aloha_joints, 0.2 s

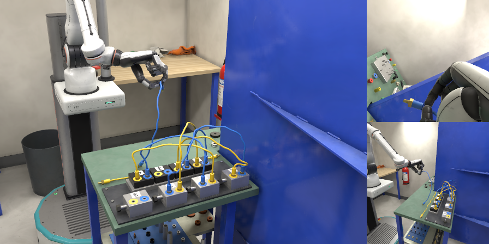R joints 0 2 132 -67 -75 39, 530 239 317, 51 46 -73, -10 87 48, 0, tips 26 56 154, 26 75 157, 10 64 89, -15 61 79, -31 59 72. Torso joints 590. Base. Camera 1834 -303 787, -82 40 -41, 43 90 2
[0.001, 0.027, 2.312, -1.176, -1.302, 0.679, 0.00, 0.026, 0.056, 0.154, 0.026, 0.075, 0.157, 0.010, 0.064, 0.089, -0.015, 0.061, 0.079, -0.031, 0.059, 0.072, 0.590, 0.000, 0.000, 0.000]

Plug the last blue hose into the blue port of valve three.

[0.009, 0.129, 2.264, -1.130, -1.238, 0.460, 0.00, 0.028, 0.080, 0.140, 0.031, 0.051, 0.140, 0.010, 0.064, 0.089, -0.015, 0.061, 0.079, -0.030, 0.059, 0.072, 0.590, 0.000, 0.000, 0.000]
